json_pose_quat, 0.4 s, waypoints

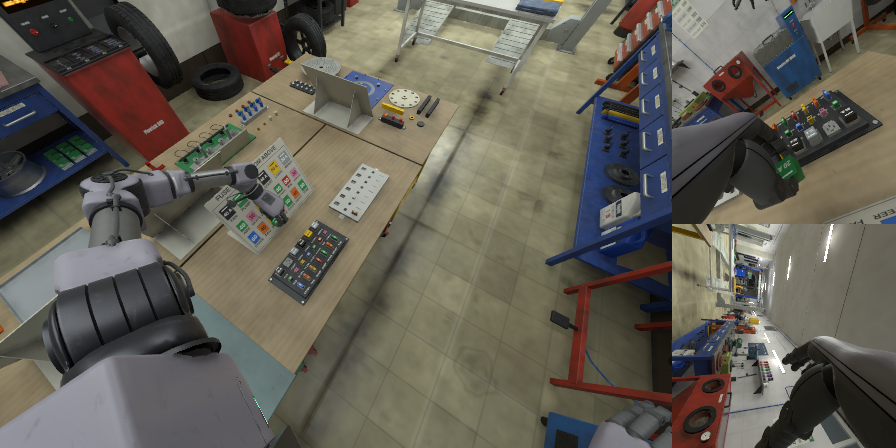R 509 -376 1270, 72 -62 -30, 67 53 51, 96, tips 15 -12 123, 26 105 124, 5 106 125, -16 106 122, -40 102 103. L 295 542 996, 1 0 -100, -43 90 0, 22, tips 15 -28 124, 22 -65 125, 5 -65 125, -12 -42 56, -28 -40 51. Base. Camera 201 51 1763, 31 38 -87, 78 -63 0
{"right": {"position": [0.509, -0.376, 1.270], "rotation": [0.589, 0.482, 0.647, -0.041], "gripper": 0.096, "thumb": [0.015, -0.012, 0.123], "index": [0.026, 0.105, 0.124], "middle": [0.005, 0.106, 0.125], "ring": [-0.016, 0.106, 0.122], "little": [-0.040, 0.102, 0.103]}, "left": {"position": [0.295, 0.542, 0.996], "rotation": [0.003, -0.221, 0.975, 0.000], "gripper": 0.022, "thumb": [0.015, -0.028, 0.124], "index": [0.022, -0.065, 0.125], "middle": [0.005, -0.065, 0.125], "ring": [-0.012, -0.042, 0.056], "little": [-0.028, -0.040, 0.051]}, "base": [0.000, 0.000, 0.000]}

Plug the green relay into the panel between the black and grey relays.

{"left": {"position": [0.250, 0.433, 0.960], "rotation": [0.000, -0.148, 0.989, -0.001], "gripper": 0.008, "thumb": [0.018, -0.054, 0.115], "index": [0.021, -0.052, 0.121], "middle": [0.005, -0.052, 0.120], "little": [-0.027, -0.039, 0.052]}}
